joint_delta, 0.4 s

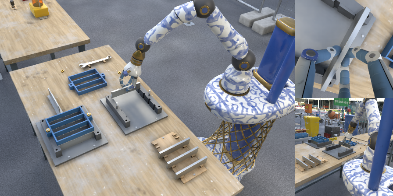R joints 31 39 8 97 15 28 40, 594 -193 87, 35 7 -93, 21 -98 1, 4, tips 0 -14 145, 5 6 142, -5 6 142. Torso joints 575. Base. Camera 935 849 1031, -30 -67 -68, -93 36 5

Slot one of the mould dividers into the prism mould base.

R511499510512507485488515t500525483i477484479m524484478 B500500500
